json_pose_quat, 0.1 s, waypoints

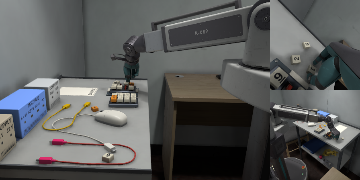R 307 -585 16, 0 0 -100, -21 -98 0, 13, tips 15 25 122, 15 69 123, 6 36 87, -9 31 78, -18 32 70. Base. Camera 622 562 350, -28 -91 -29, -96 29 2
{"arm": {"position": [0.307, -0.585, 0.016], "rotation": [0.000, 0.994, -0.105, -0.001], "gripper": 0.013, "thumb": [0.015, 0.025, 0.122], "index": [0.015, 0.069, 0.123], "middle": [0.006, 0.036, 0.087], "ring": [-0.009, 0.031, 0.078], "little": [-0.018, 0.032, 0.070]}, "base": [0.000, 0.000, 0.000]}

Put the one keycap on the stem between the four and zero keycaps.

{"arm": {"position": [0.307, -0.585, 0.017], "rotation": [-0.003, 0.994, -0.112, 0.000], "gripper": 0.009, "thumb": [0.015, 0.027, 0.122], "index": [0.016, 0.064, 0.122], "middle": [0.007, 0.036, 0.087], "ring": [-0.009, 0.031, 0.077], "little": [-0.018, 0.032, 0.071]}}
